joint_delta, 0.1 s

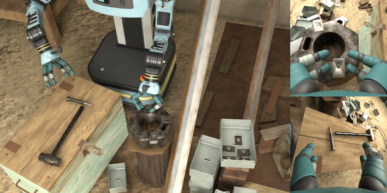R joints -8 50 -10 130 61 -59 34, 422 -164 473, 43 55 -72, 90 -15 42, 112, tips 19 -66 131, 19 66 131, -19 66 131, -19 -66 131. L joints -11 -7 7 127 2 -75 79, 474 258 441, 66 0 -75, 0 -100 0, 37, tips 19 26 111, 19 -27 111, -19 -26 111, -19 26 111. Torso joints 284. Camera 1283 630 1647, -57 -26 -78, -32 94 -8

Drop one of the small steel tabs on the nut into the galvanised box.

R502500499500500499501500t500500500i500500500m500500500r500500500 L496499501495502508500481t500490498i500510498m500510498r500490498
